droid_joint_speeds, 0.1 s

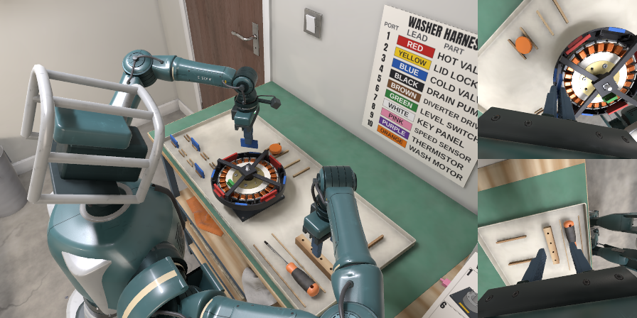R joints 128 53 -116 112 -67 86 -37, 407 -233 157, 0 1 -100, -100 -1 0, 46. L joints 122 38 -118 92 -65 83 -4, 490 201 148, -1 0 -100, -77 -64 0, 5. Torso joints 335. Base. Camera 18 -561 878, 36 65 -67, 83 -55 -7

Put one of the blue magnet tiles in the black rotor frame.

[0.01, 0.01, 0.00, 0.02, 0.00, 0.00, 0.01, 0.58, -0.10, -0.05, -0.04, 0.01, -0.07, -0.14, 0.19, 1.00, 0.001, 0.000, 0.000, 0.00]
